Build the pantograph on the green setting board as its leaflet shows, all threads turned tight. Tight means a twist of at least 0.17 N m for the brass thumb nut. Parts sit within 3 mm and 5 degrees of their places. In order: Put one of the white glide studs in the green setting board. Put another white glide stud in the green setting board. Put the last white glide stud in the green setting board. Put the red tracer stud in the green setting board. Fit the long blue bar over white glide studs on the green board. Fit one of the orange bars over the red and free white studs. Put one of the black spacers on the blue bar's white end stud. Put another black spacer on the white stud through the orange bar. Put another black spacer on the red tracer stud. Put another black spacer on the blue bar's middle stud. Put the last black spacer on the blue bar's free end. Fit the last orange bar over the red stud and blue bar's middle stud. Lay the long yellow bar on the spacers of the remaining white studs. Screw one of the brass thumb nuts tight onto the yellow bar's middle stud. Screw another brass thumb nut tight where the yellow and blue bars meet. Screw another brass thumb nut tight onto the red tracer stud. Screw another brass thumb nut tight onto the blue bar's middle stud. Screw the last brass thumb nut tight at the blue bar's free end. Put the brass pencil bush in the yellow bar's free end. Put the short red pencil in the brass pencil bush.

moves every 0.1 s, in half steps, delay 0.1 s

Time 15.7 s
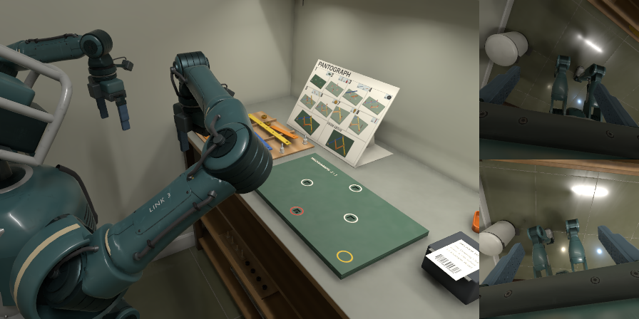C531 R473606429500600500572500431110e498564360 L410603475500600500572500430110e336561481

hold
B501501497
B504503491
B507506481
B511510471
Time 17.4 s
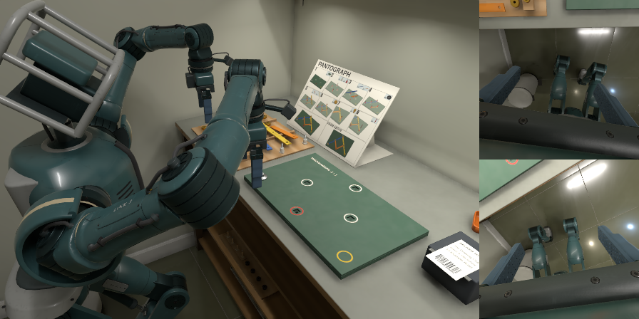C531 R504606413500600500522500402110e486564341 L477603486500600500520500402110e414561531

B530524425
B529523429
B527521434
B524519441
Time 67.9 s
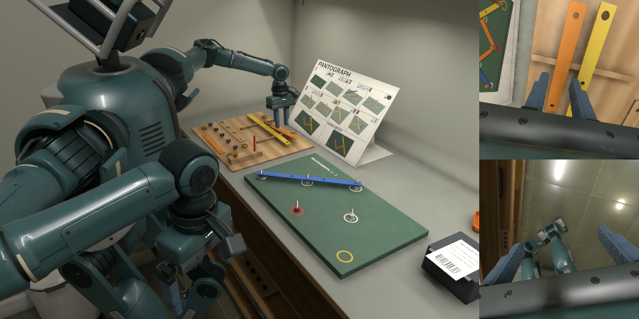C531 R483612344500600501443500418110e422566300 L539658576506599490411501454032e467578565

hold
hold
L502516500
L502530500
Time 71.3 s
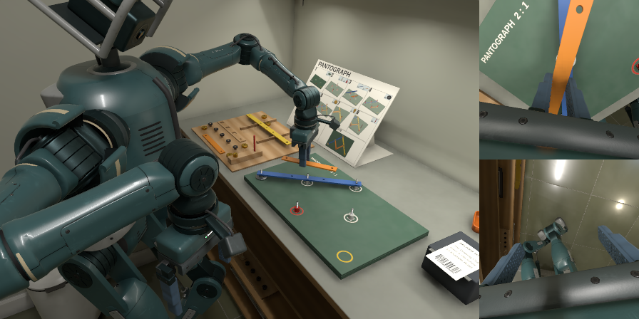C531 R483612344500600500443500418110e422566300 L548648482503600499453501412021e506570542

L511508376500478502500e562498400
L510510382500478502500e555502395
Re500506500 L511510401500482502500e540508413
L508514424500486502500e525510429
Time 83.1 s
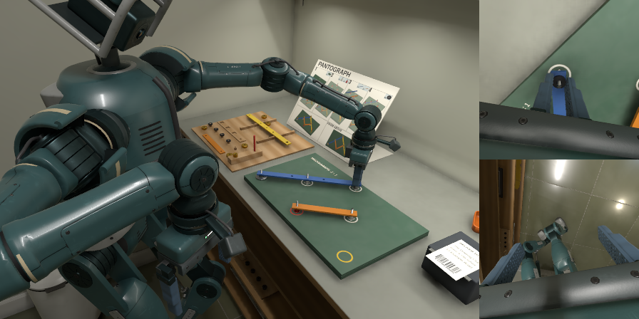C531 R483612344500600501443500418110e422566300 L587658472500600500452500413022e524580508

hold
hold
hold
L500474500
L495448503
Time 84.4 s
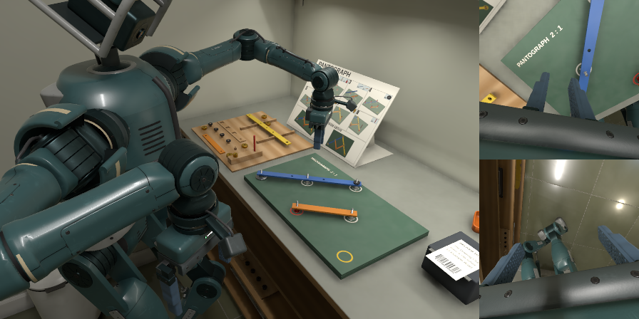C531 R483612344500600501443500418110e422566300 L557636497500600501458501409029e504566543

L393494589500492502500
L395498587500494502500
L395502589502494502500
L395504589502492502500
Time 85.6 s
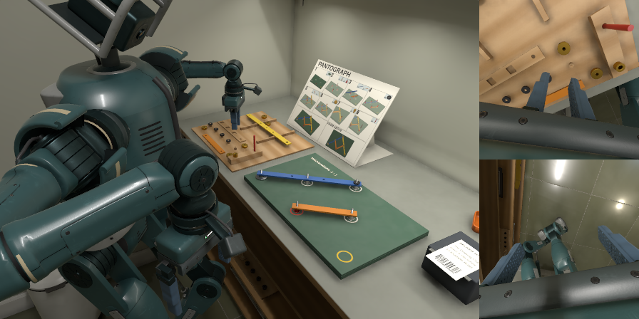C531 R483612344500600501443500418110e422566300 L489647554500600502475502403029e414590557

L470554526500498500500e476488488
L486542512e496478501
L495522503e503484505
hold
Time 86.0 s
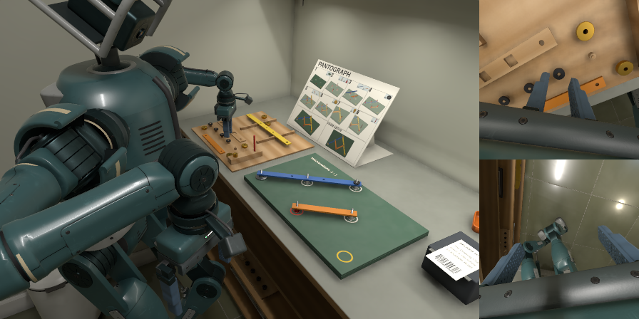C531 R483612344500600501443500418110e422566300 L484656558500600501475501403029e410588555

L500500500
hold
L500504500
L500516500
L502528498e511490508
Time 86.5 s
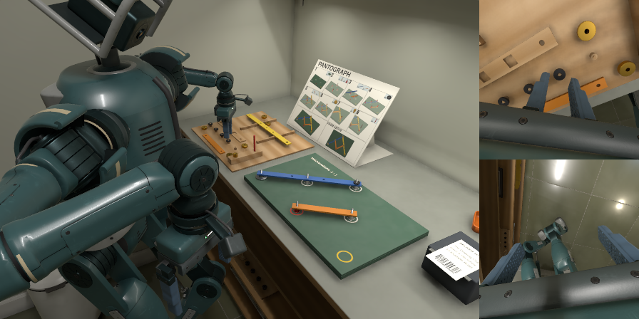C531 R483612344500600501443500418110e422566300 L484657558500600502476502403029e410587556

L502528498e515482510
L500520500e511484508
hold
L500502500
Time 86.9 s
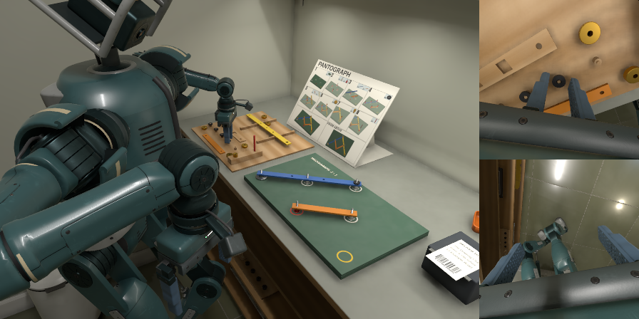C531 R483612344500600501443500418110e422566300 L485662558500600502475502403029e413585557

hold
hold
L500500500500500500470
hold
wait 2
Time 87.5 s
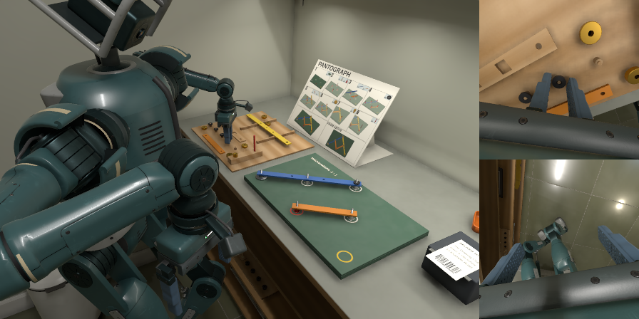C531 R483612344500600501443500418110e422566300 L484663558500600502475502403020e413584557

hold
hold
L500486500
L500462500
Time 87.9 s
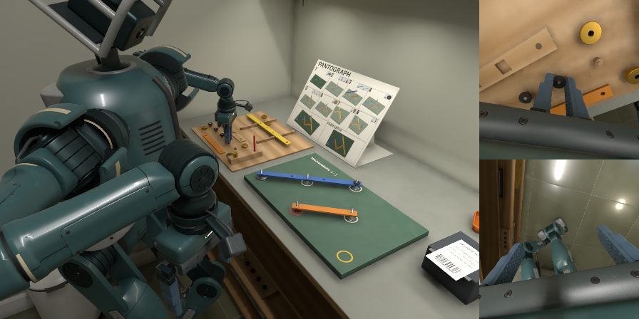C531 R483612344500600501443500418110e422566300 L485662558500600502475502403018e413584557

L498436500e487488494
L498412498e485490492
L518416474500504502500
L549444435500512502500
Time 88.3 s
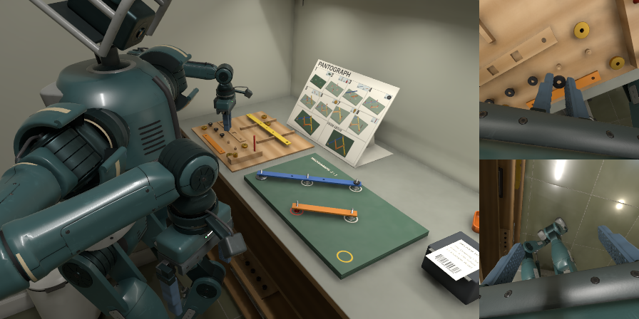C531 R483612344500600500443500418110e422566300 L485646557500600502476502403018e410582556

L569470408500518502500e589500540
L575484396500520500500e611500540
L575490394500520500500e624492535
L575492394498520500500e638488523
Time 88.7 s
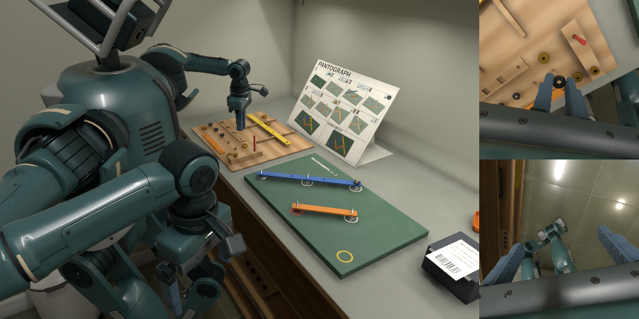C531 R483612344500600501443500418110e422566300 L500640537500600502463502407018e427581564

L577494397498520500500e644486510
L577496397498520500500
L577498399498518500500
L577498397500520500500
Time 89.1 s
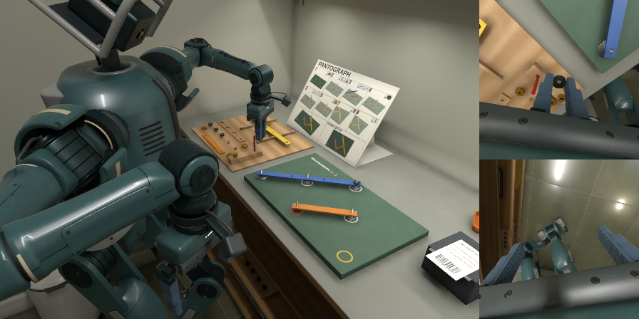C531 R483612344500600500443500418110e422566300 L519639511499600501448501415018e467576565

L577498395500520498500
L577500397498520498500e623478436
L577502397498520500500e615478425
L579502397498520498500
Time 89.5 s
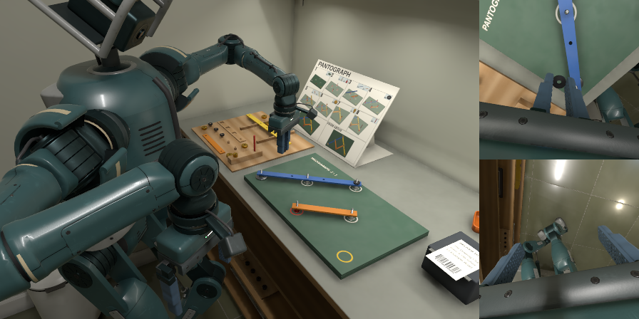C531 R483612344500600500443500418110e422566300 L534640491499600501437500422018e490573555

L579502397498520498500
L579502397498520500500
L577504397498520500500
L579504397498520498500
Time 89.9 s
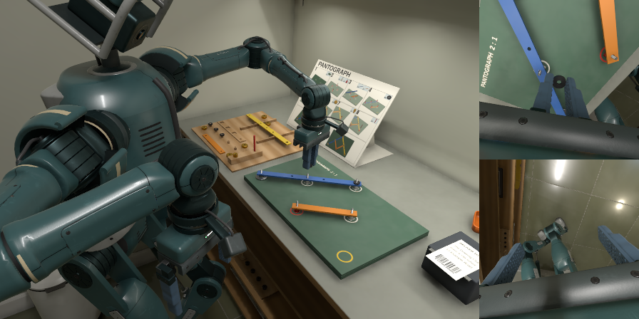C531 R483612344500600500443500418110e422566300 L551640468499600500426499433018e512571534

L579508397500520498500e552508385
L579510397500520498500e541508379
L571520410498518498500e527516389
L555532432498512498500
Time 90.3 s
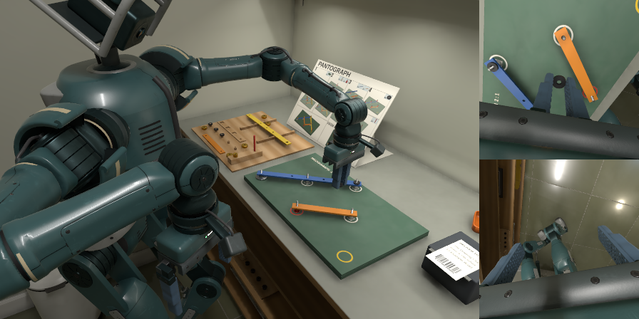C531 R483612344500600500443500418110e422566300 L567643445499600500417499445018e524573508

L537540457498508498500
L519540485
L508530501
L501514504500500498500
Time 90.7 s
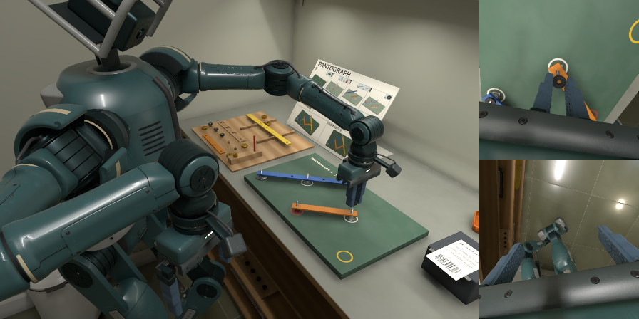C531 R483612344500600500443500418110e422566300 L573651437500600499414499449018e526579493

hold
hold
L502500502
L502502502
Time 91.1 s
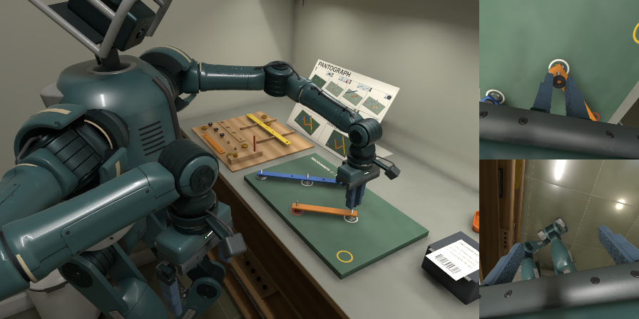C531 R483612344500600501443500418110e422566300 L573652437500600500414500449018e526579494

L500506500
L500510500
L500512500
L500510500
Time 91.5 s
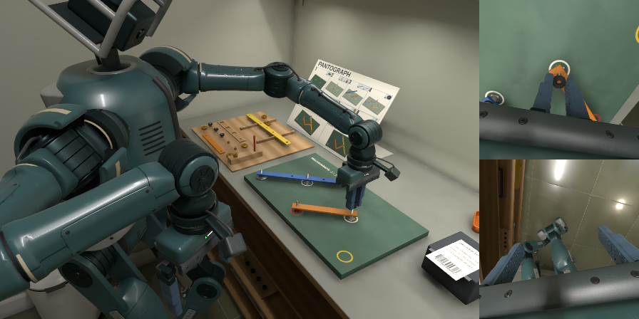C531 R483612344500600501443500418110e422566300 L574653437500600500414500449018e526580493

L500510500
L500510500
L500510500
L500510500
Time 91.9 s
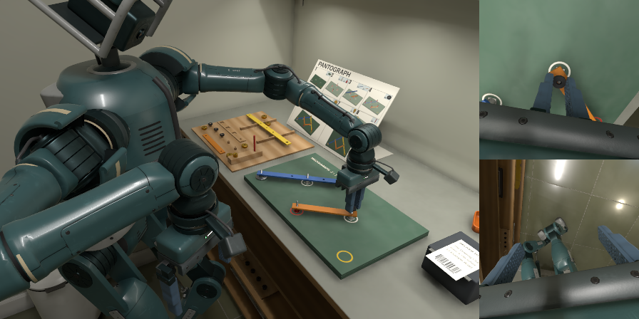C531 R483612344500600501443500418110e422566300 L574655437500600500414500449018e526581493

L500510500
L500510500
L500510500
L500508500
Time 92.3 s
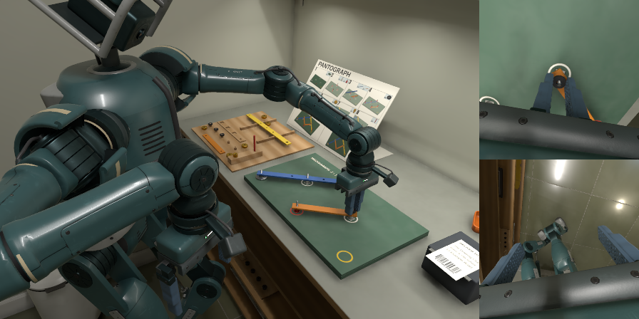C531 R483612344500600501443500418110e422566300 L574658437500600500414500449018e526582493

hold
hold
hold
L500500500500500500511
hold
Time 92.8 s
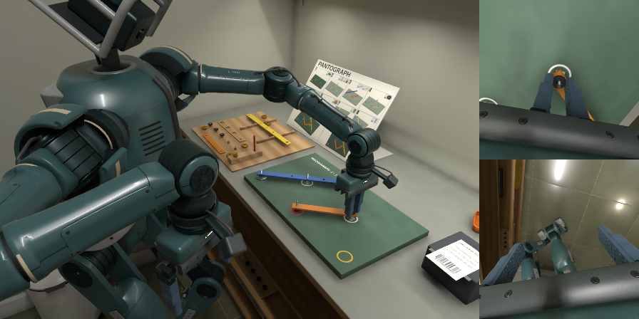C531 R483612344500600501443500418110e422566300 L573658437500600500414500449018e526583493

hold
hold
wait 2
L500474500
L495446505
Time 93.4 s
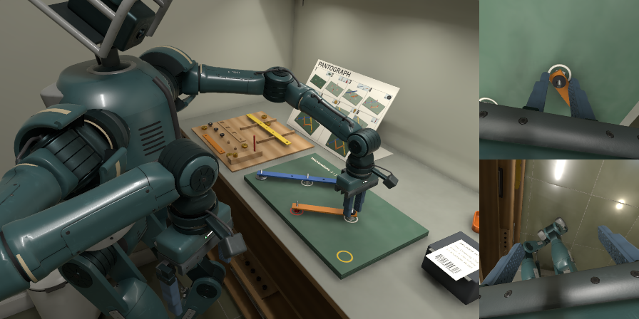C531 R483612344500600501443500418110e422566300 L573658437500600500414500449029e526583493

Re500500500 L479432529500494500500e499454548
L459432558500488502500
L440444584500482502500
L428462600502478502500
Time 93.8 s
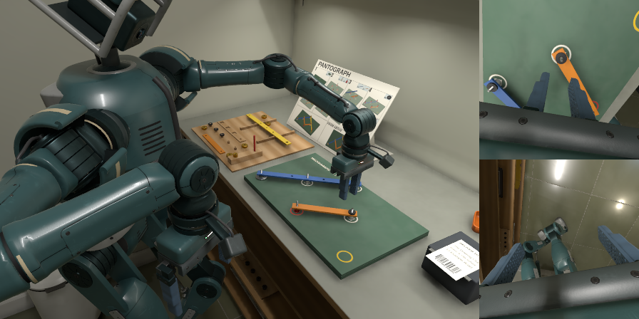C531 R483612344500600501443500418110e422566300 L567643446500600499417500444029e524573510

L423472607502476502500
L420478609500476502500e439482618
L420484611500474502500e428486612
L418488613502474502500
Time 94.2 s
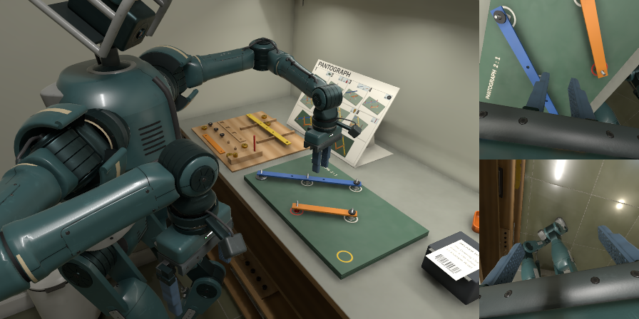C531 R483612344500600501443500418110e422566300 L553638466501600500427500432029e515570530

L418492613502474502500
L418494611502474502500
L420496611502474502500
L420498611500474502500
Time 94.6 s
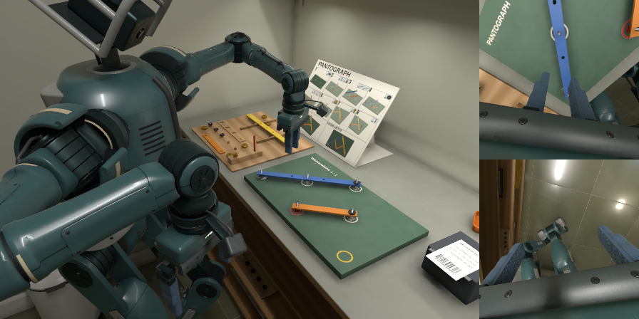C531 R483612344500600501443500418110e422566300 L535635490500600500442501419029e494571552

L420502613500474502500
L420504611502476502500
L420506611502476500500e349534523
L420508611502474500500e345534508
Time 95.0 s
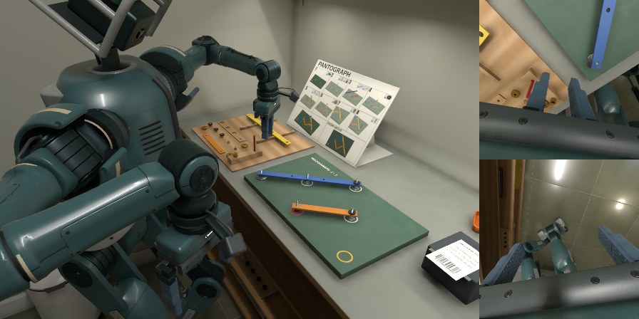C531 R483612344500600501443500418110e422566300 L518635514500600500459500409029e463576566

L420512611500474502500e350530491
L422516609500476502500e362522477
L424522610502476500500e376516466
L425528608502476500500e393510461
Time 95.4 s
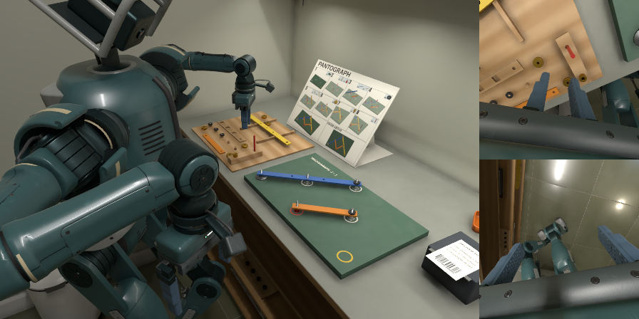C531 R483612344500600501443500418110e422566300 L500637539500600500477500403029e430583564

L425536608502476500500e409504460
L429546602502476500500e429504463
L443554582500482500500e454510471
L456558562500486500500e474496484
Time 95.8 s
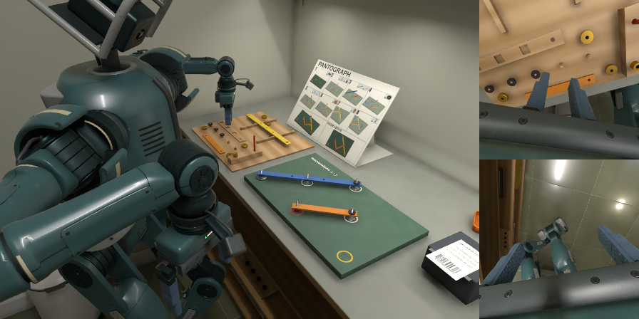C531 R483612344500600501443500418110e422566300 L484644562500600501495501400029e409585555

L474552536502492500500e492476499
L487540516502496500500e505472507
L497522506e509480507
Le504494503
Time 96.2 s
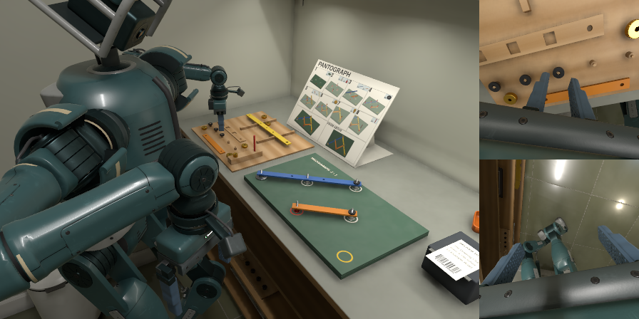C531 R483612344500600501443500418110e422566300 L477655571500600501501501400029e406582554

hold
hold
L500516498
L502530498e513494508
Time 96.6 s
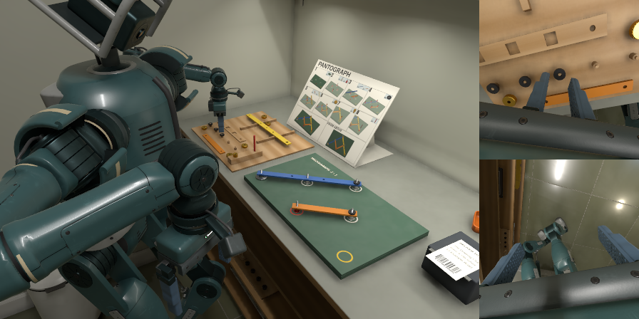C531 R483612344500600501443500418110e422566300 L477656571500600501502501400029e407581554

L502528500e517486511
L500520500e513488508
L500510500
hold
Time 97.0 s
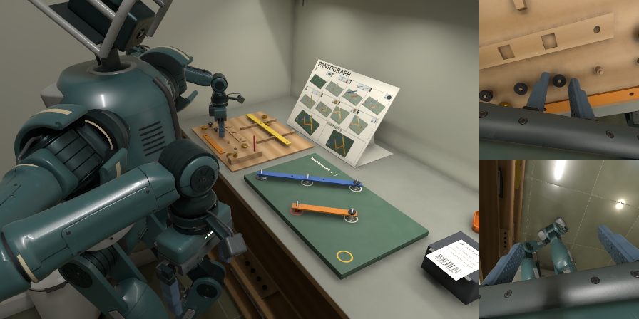C531 R483612344500600501443500418110e422566300 L477662571500600501501501400029e409579556

hold
hold
L500500500500500500470
hold
hold
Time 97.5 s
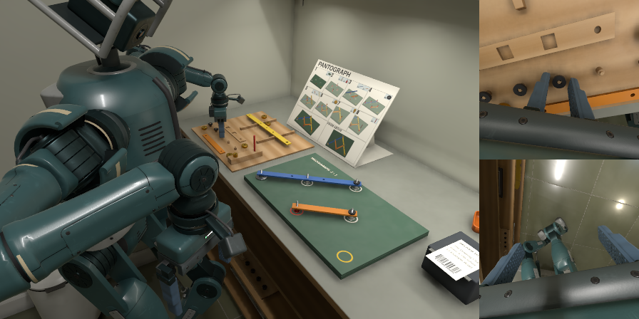C531 R483612344500600501443500418110e422566300 L477662571500600501501501400024e409579556

hold
hold
hold
L500486500
L500462500
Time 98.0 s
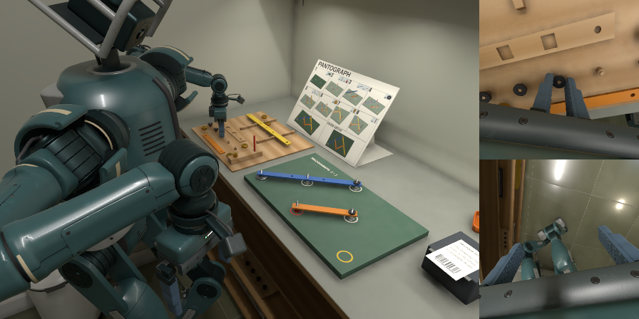C531 R483612344500600501443500418110e422566300 L477662571500600501501501400019e409579556

L506442485500504500500
L516430460500514500500e496484497
Re500500500 L531432434500524502500e507488505
L542446409500532502500e527492518
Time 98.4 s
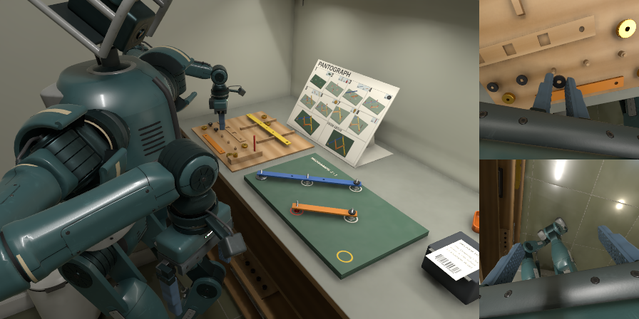C531 R483612344500600500443500418110e422566300 L480649566500600502494502400019e408575556

L551462395500538502500e548498528
L554474389498540500500
L561480394498540500500
L572486400498542500500
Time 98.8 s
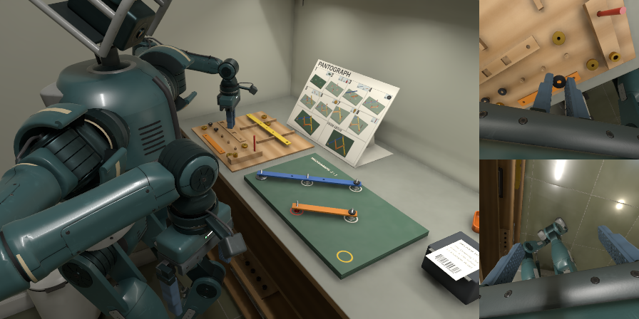C531 R483612344500600500443500418110e422566300 L490642545500600502470501405019e418574560

L576490403500542500500e633508529
L571494398500540500500e641510516
L562496390498540500500
L550498384498540500500
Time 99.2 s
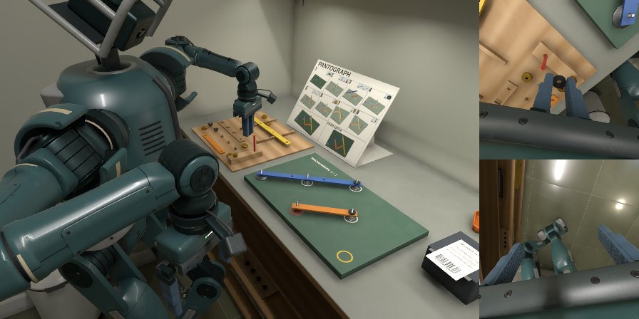C531 R483612344500600500443500418110e422566300 L508639519500600501439501421019e455575567

L537500382498540500500
L527500377498542500500
L531502377498542500500
L543504381500542498500e635498424
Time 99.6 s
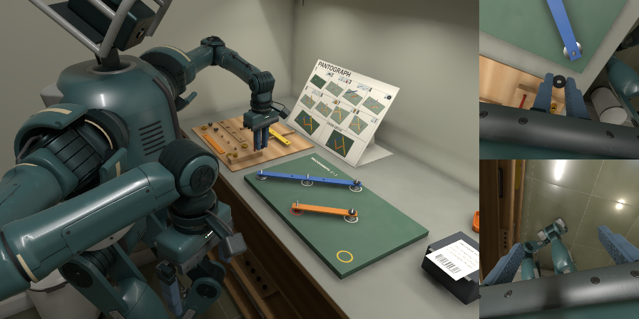C531 R483612344500600500443500418110e422566300 L515639496500600500420500441019e478576561

L552504385500542498500
L556504387498542500500
L556508387498542500500
L554512389498540498500
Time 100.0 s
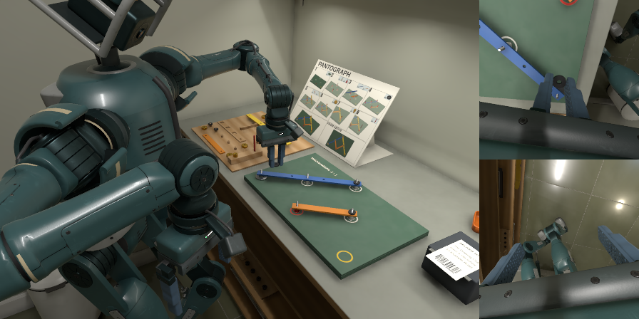C531 R483612344500600500443500418110e422566300 L526640470500600500405500469019e506576542

L548520398498536498500e559508404
L538530423498526500500e541508421
L525538453498516500500
L513540482
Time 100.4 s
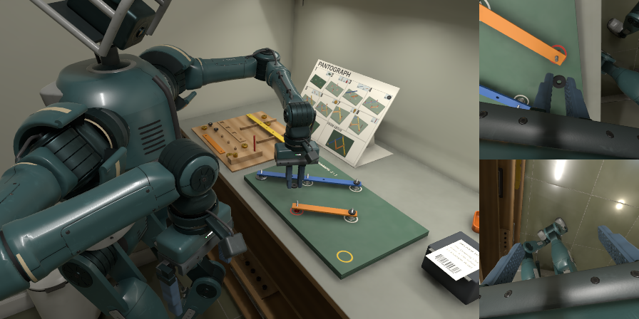C531 R483612344500600500443500418110e422566300 L536645448499600500400499495019e519578521

L504530499500502498500
hold
hold
L500500500
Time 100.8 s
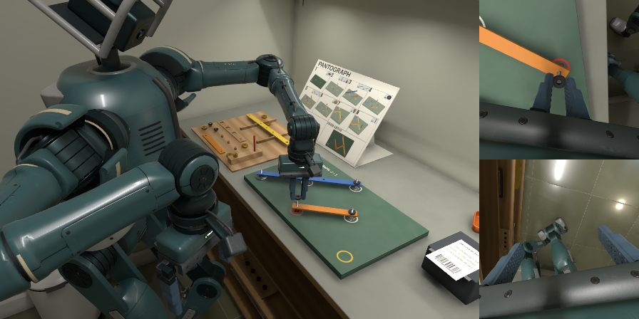C531 R483612344500600501443500418110e422566300 L537651446500600500400500499019e521581518

hold
L500504500
L500506500
L500510500
L500510500
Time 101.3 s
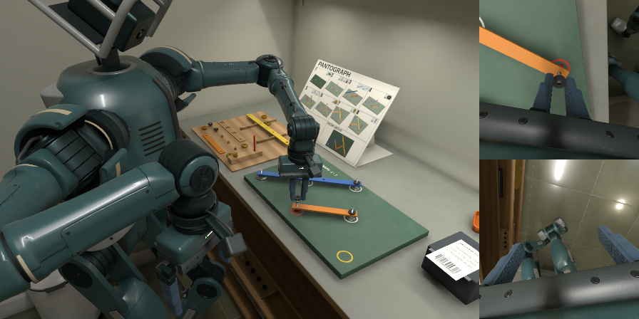C531 R483612344500600501443500418110e422566300 L537652446500600500400500498019e521581518

L500510500
L500510500
L500510500
L500510500
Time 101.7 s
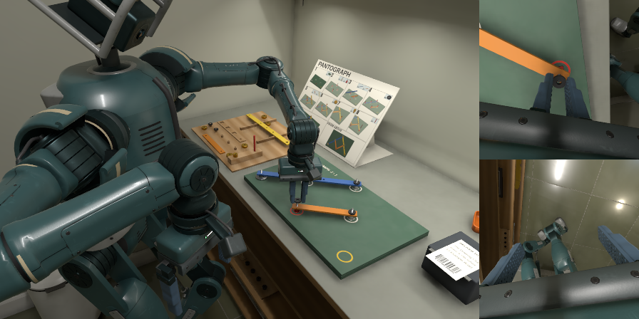C531 R483612344500600501443500418110e422566300 L537654446500600500400500498019e521582518

L500510500
L500510500
L500510500
L500510500
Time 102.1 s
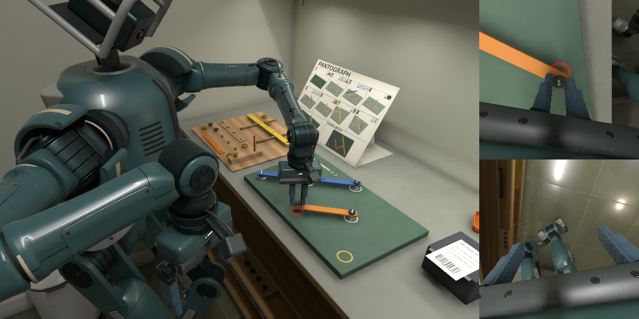C531 R483612344500600501443500418110e422566300 L537656446500600500400500499019e521583518

hold
L500504502
hold
L500500500
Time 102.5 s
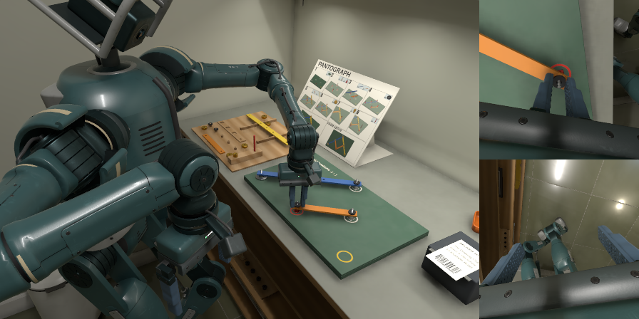C531 R483612344500600501443500418110e422566300 L537658446500600500400500499019e520584518

hold
L500500500500500500511
hold
hold
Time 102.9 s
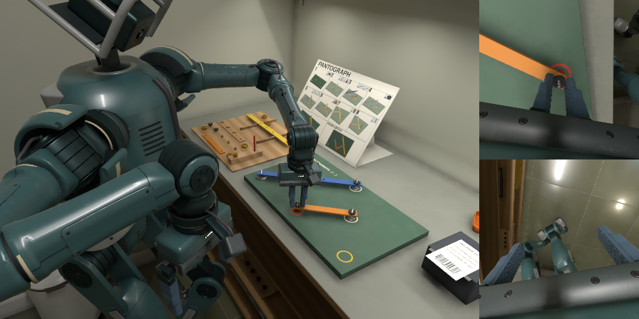C531 R483612344500600501443500418110e422566300 L537658446500600500400500498023e520584518

hold
hold
hold
L500474500
L497450506500498500500
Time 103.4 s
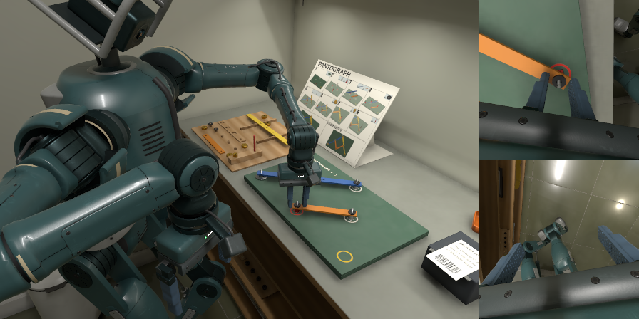C531 R483612344500600501443500418110e422566300 L537658446500600500400500499030e520584518

L483442534500488500500
L468448566500476500500
L455462592500466502500e449478593
L447474607500460502500e431482603
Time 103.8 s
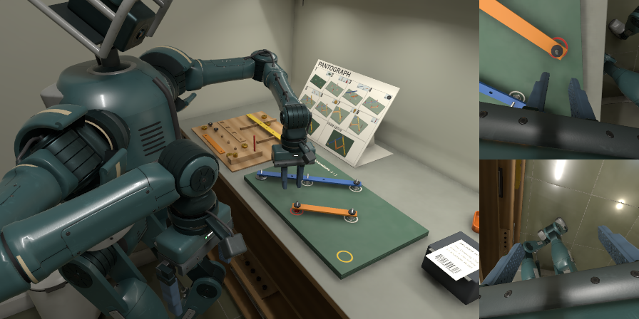C531 R483612344500600501443500418110e422566300 L532645456501600500401501486030e517579526

L444482613500458500500e415488604
L444486615500456500500e399492602
L445490617502456502500e386494594
L449492618502454502500
